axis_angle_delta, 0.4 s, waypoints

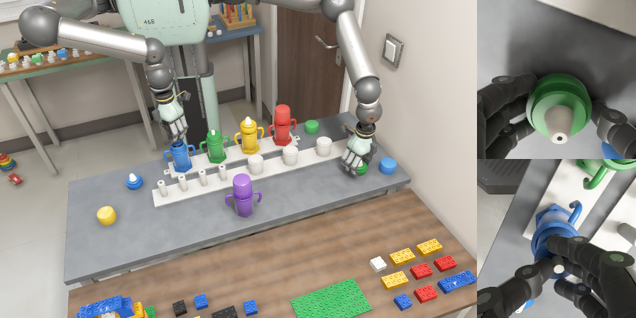R 373 -3 153, 2 3 -100, 65 76 4, 7, tips 0 -11 144, 23 1 145, 0 13 147, -23 3 145. L 454 617 20, -1 1 -100, -48 88 1, 53, tips 0 38 145, 23 -26 146, 0 -32 147, -23 -25 146. Base. Camera 1355 237 933, -73 -2 -68, 4 100 -7

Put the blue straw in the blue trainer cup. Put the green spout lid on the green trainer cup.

right position: 0.0 0.0 -1.0; rotation: 0.55 -0.83 -0.02 0.3; gripper: 0.0; thumb: 0.0 0.5 -0.2; index: 0.0 0.0 0.0; middle: 0.0 -1.0 -0.4; ring: 0.0 0.0 0.0
left position: 0.0 0.0 0.0; gripper: 3.8; thumb: 0.0 -0.8 -0.1; index: 0.0 0.2 0.0; middle: 0.0 1.1 -0.2; ring: 0.0 0.2 0.0
base: 0.0 0.0 0.0
